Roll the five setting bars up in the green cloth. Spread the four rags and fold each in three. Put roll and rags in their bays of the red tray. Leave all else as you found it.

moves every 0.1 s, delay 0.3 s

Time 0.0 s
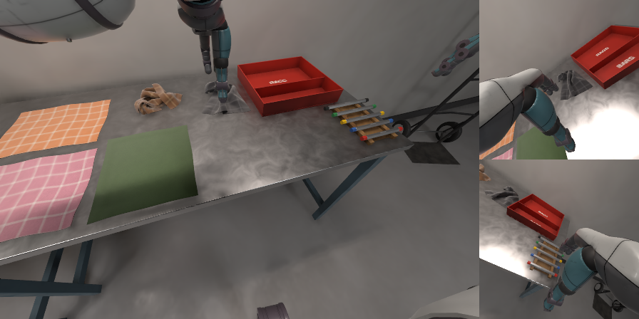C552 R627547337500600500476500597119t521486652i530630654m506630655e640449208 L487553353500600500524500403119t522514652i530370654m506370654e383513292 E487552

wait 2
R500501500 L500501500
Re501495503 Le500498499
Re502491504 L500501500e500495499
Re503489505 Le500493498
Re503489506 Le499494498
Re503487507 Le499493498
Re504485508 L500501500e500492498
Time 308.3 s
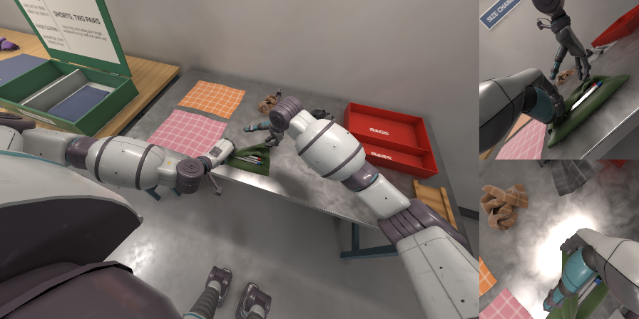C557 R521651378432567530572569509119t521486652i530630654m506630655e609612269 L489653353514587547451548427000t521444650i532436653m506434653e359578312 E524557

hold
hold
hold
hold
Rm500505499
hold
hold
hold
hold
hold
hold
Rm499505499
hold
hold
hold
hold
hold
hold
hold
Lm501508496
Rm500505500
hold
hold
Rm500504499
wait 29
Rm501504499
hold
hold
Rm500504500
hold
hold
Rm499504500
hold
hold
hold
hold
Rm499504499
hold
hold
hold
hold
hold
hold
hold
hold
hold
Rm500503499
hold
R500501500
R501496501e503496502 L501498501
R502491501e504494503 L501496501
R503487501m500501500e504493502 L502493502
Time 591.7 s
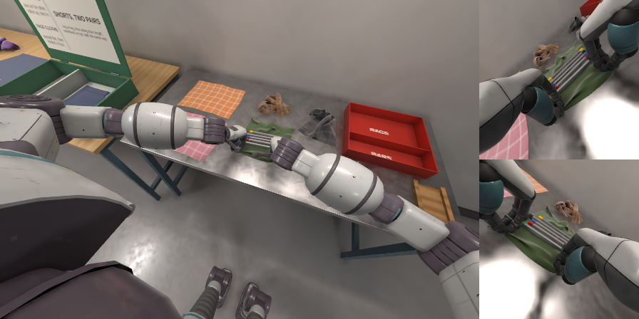C557 R538664355500600502520498598000t521558649i529568654m506568652e624609255 L498663369501600502448502415000t522446650i529430654m505434652e373579327 E524557

R503489507 L502490507i500520492
R503488507 L503488507
R502490506e502492506 L503490506
R502492505 L502492505m501506498
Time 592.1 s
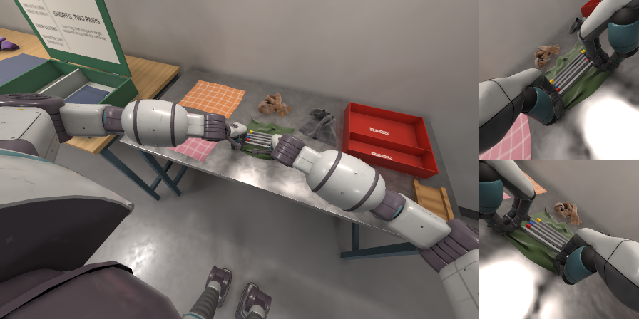C557 R539661356500600502520498598000t521558649i531567653m506568653e624608255 L499661371501600501448502415000t522446650i530430654m505434652e374578327 E524557

R501496503 L501496504
hold
R500500500 L500500500
Li497518492
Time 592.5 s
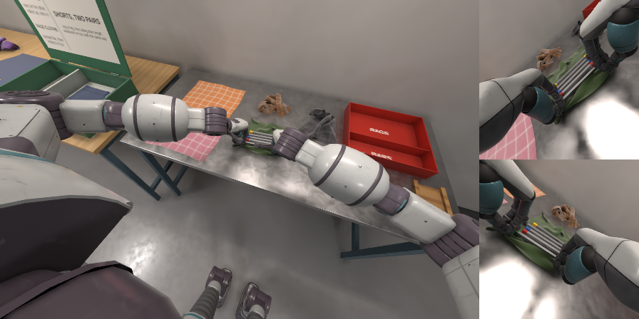C557 R540657359500600502520498598000t521558649i531567653m506568653e625605258 L500657374501600501448502415000t522441649i532433653m506437651e374577328 E524557

hold
R500500500
Lt503481491
hold
R500500501 L500500500
R502499504 L501499503501499500500m501504498
R504498509501498500500 L502498507502498499500
R506498513502497500500 L503498510502497499500
R507498515502497500500 L503498512501497499500m500504498
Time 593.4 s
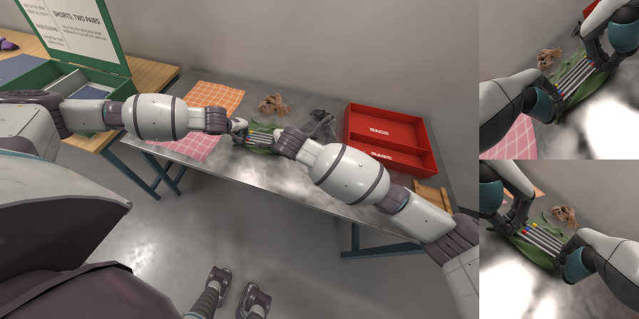C557 R540657359500600502520498598000t521558649i531567653m506568653e625605258 L500657374501600501448502415000t522441649i532432654m506437651e374576328 E524557

R507498515502498500500 L503498512501498499500e505499504
R506498515502498500500 L503499512501498499500e505498505
R506500515 L503500512501499500500
R505502515 L504502512
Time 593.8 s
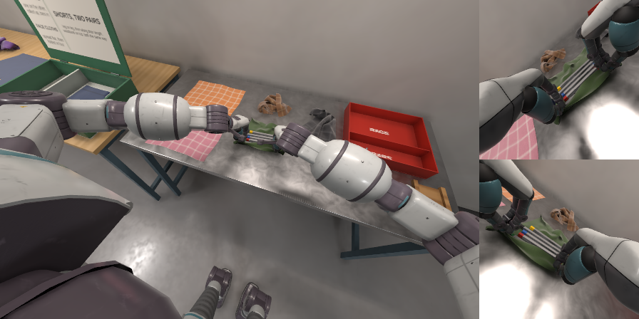C557 R542656364501600504517496598000t521558649i531567653m506568653e626604259 L501656378502600503451504413000t522441649i532432654m507437651e376577329 E524557

R505503515e497496508 L504503513
R504505514 L504504513
R504505513500500500500 L503504512
R504505512 L503504510
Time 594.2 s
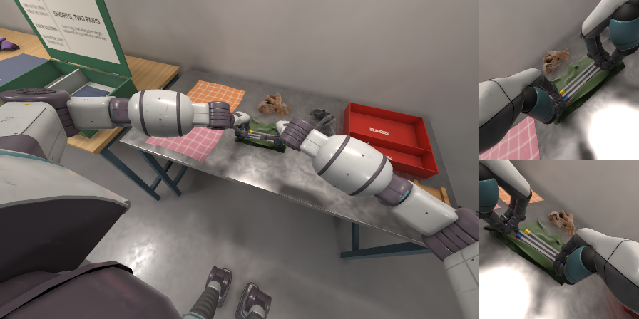C557 R545656371500600506515494599000t521558649i531567653m506568653e625602261 L502655383502600504452505412000t522441649i532432654m506437651e378577331 E524557

R503504510 L502504508
R502503507 L502503506
hold
hold
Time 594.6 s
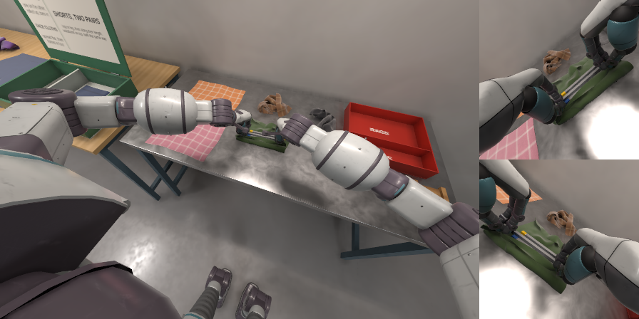C557 R546658376501600505515495599000t521558649i531567653m506568653e624602263 L504657388502600504452505412000t522441649i532432654m506437651e380578332 E524557

hold
hold
R501501502 L500501502
R502502504 L499502503
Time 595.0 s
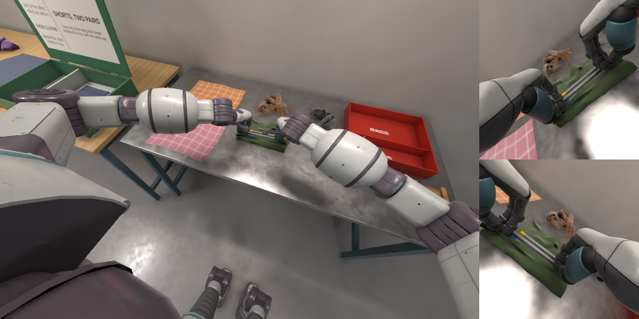C557 R547658378500600505515495599000t521558649i531567653m506568653e623602264 L504658389502600505452505412000t522441649i532432654m506437651e381579333 E524557

R503502506 L499502504
R504502507 L499503504
R504502507
R503502505t504519492 L499502503t503481491
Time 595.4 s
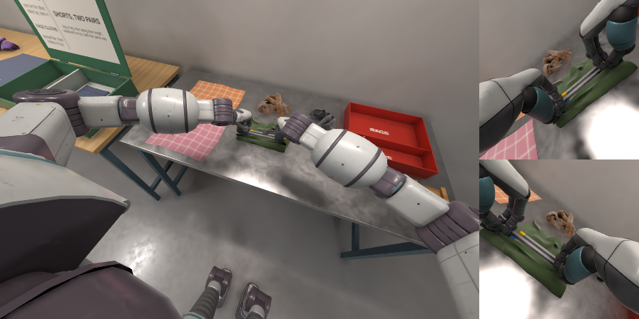C557 R547659379500600505515495599000t521558649i531567653m506568653e623602264 L504658390502600505452505412000t522441649i532432654m506437651e381579333 E524557

R503501503t502509496i498491495m500498498 Lt502491496i498511495m500498500
R502501502t501490502i499505500m500508501 L499502502t500511502i499497499m500488502
Rt500476504i500514501m500515501 L500501502t500525505i499487501m500481503
R500500501t501474505i500515502m500515502 Lt501526505i500486501
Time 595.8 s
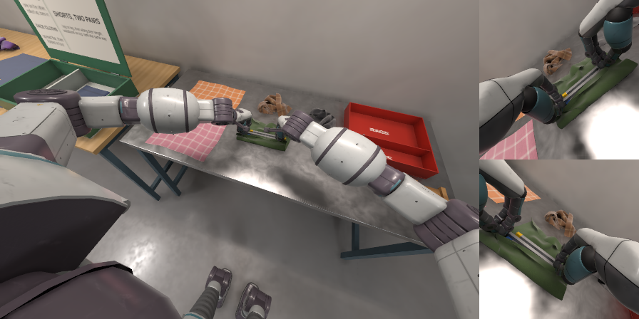C557 R548659381500600505515495599000t521558649i531567653m506568653e622602265 L504659391503600505452505412000t522441649i532432654m506437652e382579333 E524557

Rt500482503i499511501m500509501 Li499488501m500490501
Lt500509500
R498497497 L500497497500501500500t500505500
R497493493500499500500t500498500e504495499 L500493493
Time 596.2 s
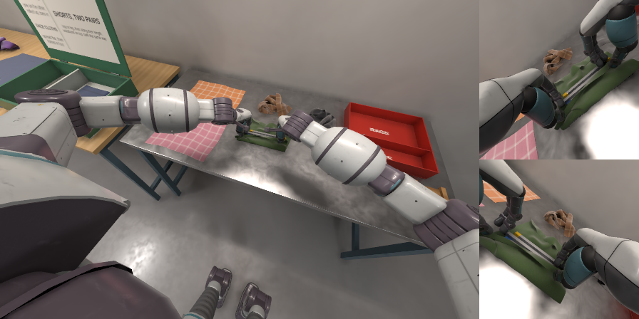C557 R549659382500600505515495599020t522539652i531579654m506580654e622602265 L504659392502600505452505412018t521460653i531422654m506421654e382579333 E524557

R495488489500497500500 L500488490500502500500t500501500
R494485487500496500500t499500500 L501485487500503500500t500499500
R494486487500497500500 L501486487500503500500t500498500
R494488490500498500500t500501500 L501489490500503500500
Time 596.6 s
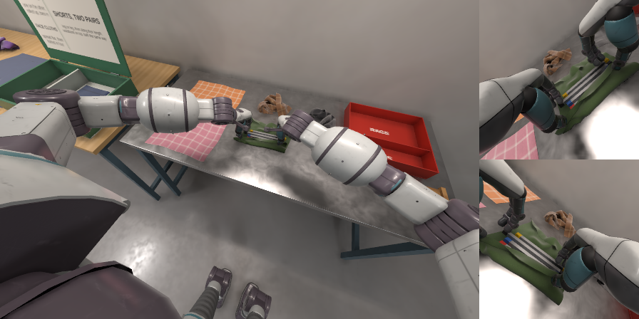C557 R548658380500600505515495599030t522533653i529583654m506583654e623601265 L504658390502600505451505413032t521469653i530417654m506417654e381579333 E524557

R497494495 L500494495
R499499499
hold
R500500500
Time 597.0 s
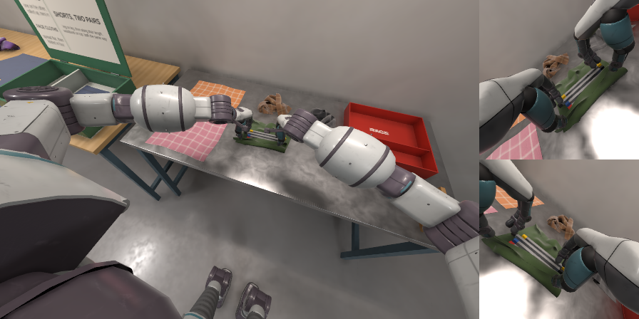C557 R546653376500600506511494599031t521532653i529583654m506583654e625599264 L505653386503600505448506415031t521468653i530417654m506417654e379576332 E524557

hold
R499504500502501500500 L500499500502500498500
R497507500505501499500 L500498500505500497500
R495511500508501499500 L500497499507500496500
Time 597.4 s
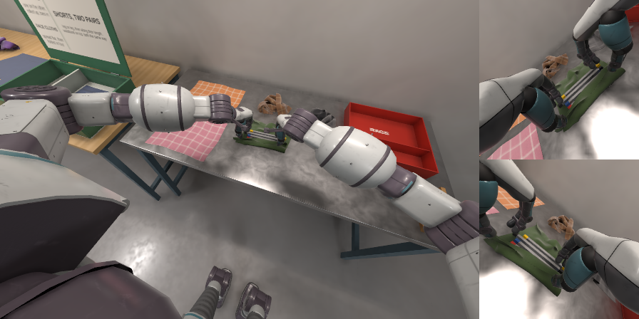C557 R545652375500600506510494599030t521533653i529583654m506583654e626599263 L505652385503600505447505415030t521467653i530417654m506417654e379576332 E524557

R495511500510502499500 L501496500507500495500
R495512500508502499500e496512492 L501498500506500496500
R496508501506501499500 L502498502505500497500
R499505505 L502500504503500498500
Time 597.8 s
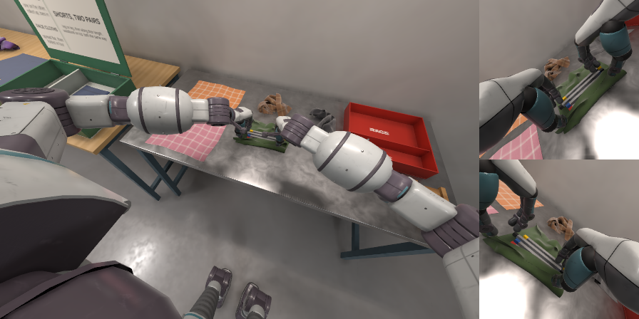C557 R545654376501599512511488599030t521533653i529583654m506583654e625602262 L505651385506599511448512416030t521467653i530417654m506417654e377577330 E524557

R501504506 L502501506e502499502
R503501509 L502501508e503498504
R503500509 L503501509e504500504
R503499509 L504502509e505502504
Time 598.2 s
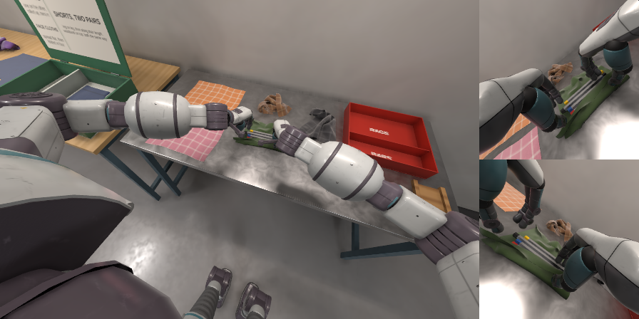C557 R543658377503598520513480597030t521533653i529583654m506583654e623606260 L506650387511598517448520417030t521467653i530417654m506417654e376578329 E524557

R503496508 L504501510e506501504
R502494507 L504501511
R502493508 L504502511
R503494509 L504502511
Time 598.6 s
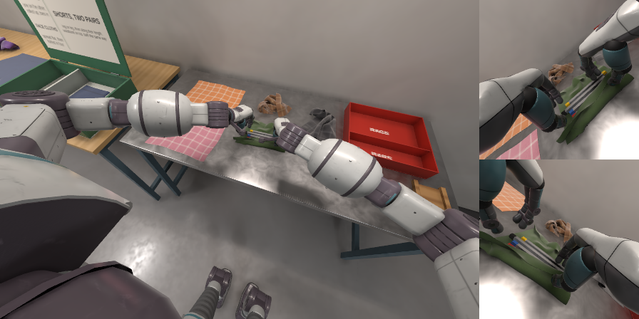C557 R544658380503598520513480597030t521533653i529583654m506583654e622605261 L507650389511598517448520417030t521467653i530417654m506417654e377578330 E524557

R504495511 L504502511
R504498512 L504503510
R504500513 L504506510
R504503513e497497507 L504508510
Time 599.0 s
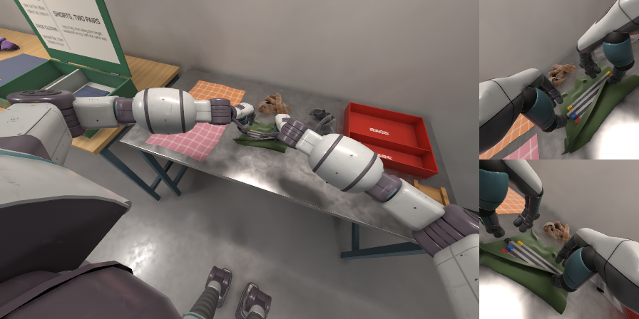C557 R545656383502598520513480597030t521533653i529583654m506583654e622604263 L508651394511598517448520417030t521467653i530417654m506417654e380579332 E524557

R503505513e496497507 L503509511
R503507511e496499505 L504509510
R503506510e496501504 L504509510
R504504508e497501503 L503507507
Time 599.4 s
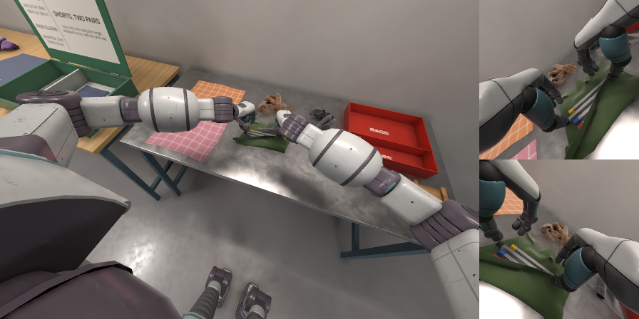C557 R547655389503598520513480597030t521533653i529583654m506583654e621603266 L510653399511598517448520417030t521467653i530417654m506417654e382580333 E524557

R502503507e497500502 L501505506
R501501504e498500501 L501502503
Re499500500
hold
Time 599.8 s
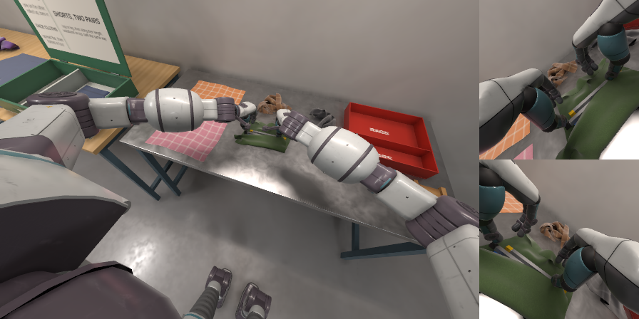C557 R548658393502598520513480597030t521533653i529583654m506583654e619602268 L512657403511598517448520417030t521467653i530417654m506417654e385582334 E524557

hold
hold
R504499503 L504499504499499500500
R509497506498500500500 L508497508498498501500
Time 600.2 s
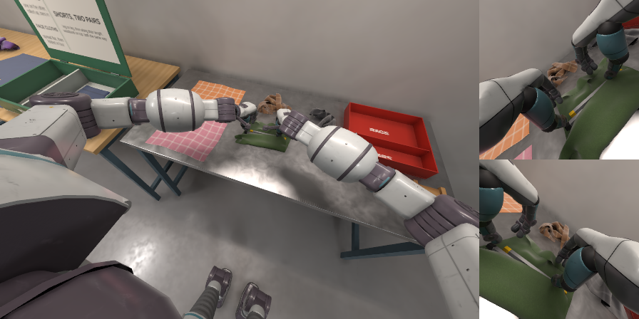C557 R549658395502598520513479597030t521533653i529583654m506583654e619602268 L512658404511598517448521417030t521467653i530417654m506417654e386582335 E524557

R513496509 L512497512498497502500
R515498510498501501500 L513499514
R515504510 L515503514499499501500
R515508511499500500500 L515507513500499500500e519504509
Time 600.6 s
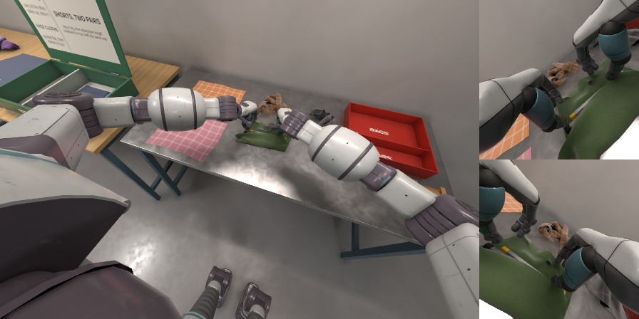C557 R550658395503598520513480597030t521533653i529583654m506583654e619602269 L513657405511598517449520416030t521467653i530417654m506417654e388582336 E524557

R513511511 L515511512
R512512511e499498503 L513512512
R508509509 L510508510
R504504507 L505504509
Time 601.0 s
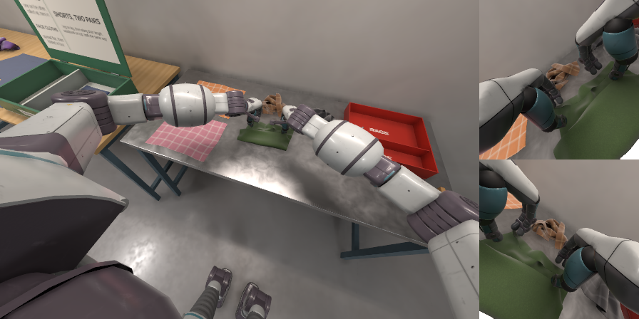C557 R555658399502598518514482597030t522533653i529583654m506583654e619600270 L518658410508599515451517415030t521467653i530417654m506417654e396584340 E524557

R502502506 L503501507
R502502505 L502501506
R503500506 L503499507
R503498507 L503497507
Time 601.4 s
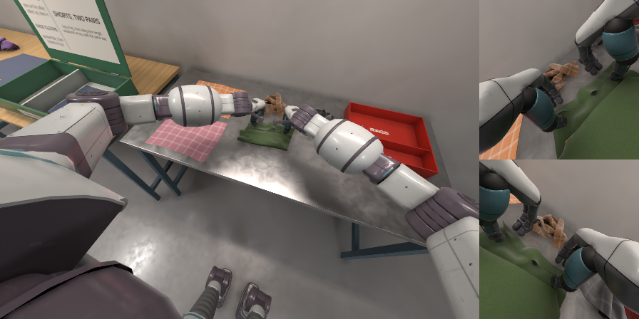C557 R560662404502599517513483598030t522533653i529583654m506583654e618599271 L523662415508598515451517414030t521467653i530417654m506417654e401586341 E524557

R503496508t499500500 L503495508
R502494508 L502496508
R503494509 L503495508
R503495511 L503496509
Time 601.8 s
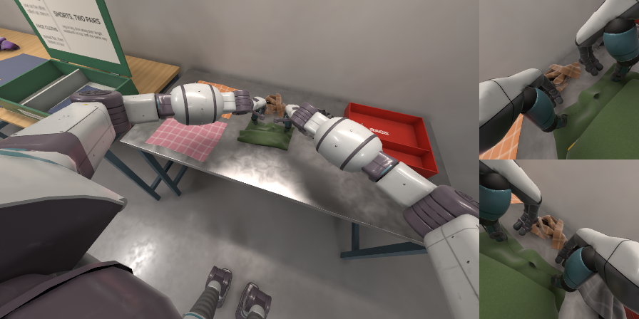C557 R561662406502599517513483598030t522533653i529583654m506583654e617599273 L524661418509598515451518414030t521467653i530417654m506417654e403586342 E524557

R504498512 L503498511
R504500513501500500500 L503501512501500500500
R504502512507500499500e498504499 L502502510506500497500
R503502510512500498500e499511492 L502502507510500494500
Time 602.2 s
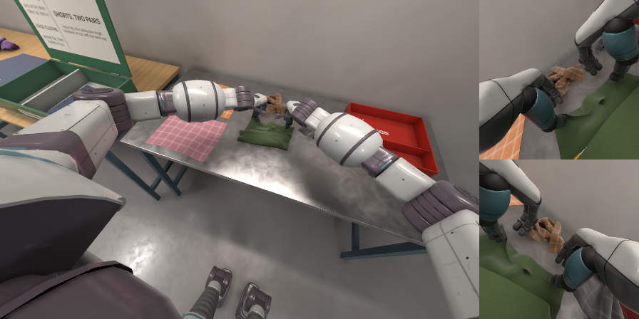C557 R562660410502598517513483598030t521533653i529583654m506583654e616597275 L526659421509598515451518414030t521467653i530417654m506417654e405585344 E524557

R503504507510500498500e498511493 L501503505508500495500
R503503507 L501501506504500497500
R504502508 L501502506
R502504506 L501505504
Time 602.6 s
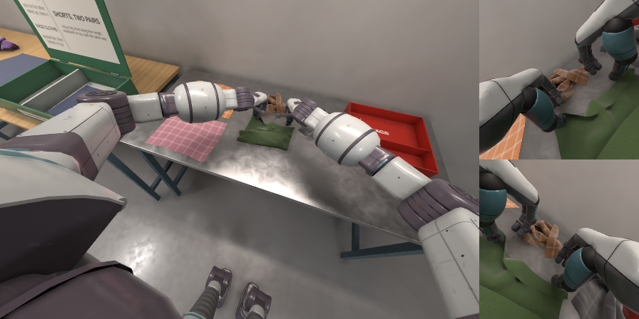C557 R563660415503597525513475596030t521533653i529583654m506583654e615599275 L527660426512597522452525416030t521467653i530417654m506417654e405588342 E524557

R501502504
hold
Rt501500500
hold
